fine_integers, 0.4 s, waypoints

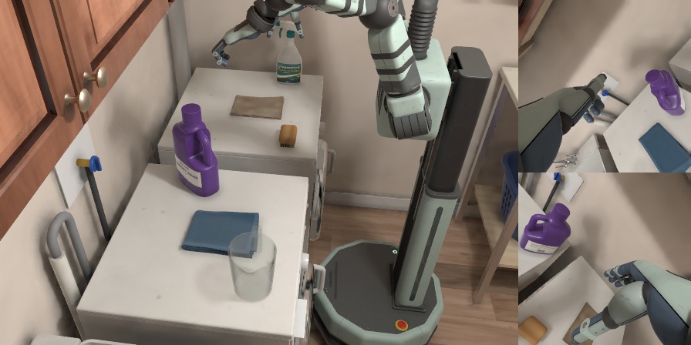R 429 -77 427, 0 0 -100, 100 0 0, 81, tips 13 -10 103, 18 89 104, 3 90 105, -11 90 102. L 506 283 510, 0 0 -100, -100 0 0, 0, tips 54 -81 67, 19 -68 89, 4 -72 94, -11 -68 91. Camera 307 1347 1068, 11 -76 -64, -99 -14 0
42864,-7708,42718,-22214,-22209,30,8060,1251,-1033,10330,1776,8897,10428,329,8961,10529,-1056,8988,10219,50611,28256,50976,22178,-22207,-29,0,5413,-8057,6732,1932,-6782,8881,408,-7167,9447,-1105,-6819,9106

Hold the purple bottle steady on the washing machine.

42898,-7738,42714,-22216,-22218,19,8060,1251,-1032,10330,1776,8897,10428,329,8961,10529,-1056,8988,10219,51008,28108,49467,22256,-21661,985,0,5421,-8075,6702,1897,-6787,8894,413,-7102,9439,-1121,-6667,8931
